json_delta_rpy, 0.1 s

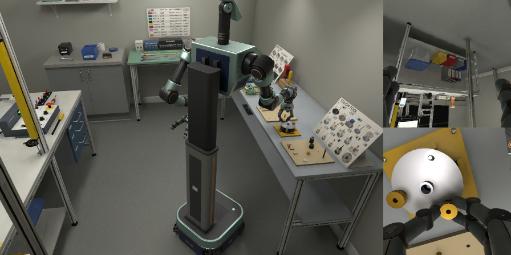R 564 -204 927, 0 0 -100, -56 83 0, 12, tips 0 -16 145, 12 14 146, -12 13 146. L -27 299 882, -76 10 -65, -14 -99 0, 126, tips 0 75 145, 12 -74 147, -12 -74 147. Base. Camera -1138 -912 1964, 60 59 -54, 69 -72 -1

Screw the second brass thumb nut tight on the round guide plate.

{"right": {"position": {"x": -0.6, "y": -0.2, "z": 0.0}, "rotation": {"roll": -0.2, "pitch": -0.1, "yaw": -12.1}, "grip": 0.00, "thumb": {"thumb_x": 0.0, "thumb_y": 1.0, "thumb_z": -0.5}, "index": {"index_x": 0.0, "index_y": -0.9, "index_z": 0.0}, "middle": {"middle_x": 0.0, "middle_y": -0.9, "middle_z": 0.0}}}
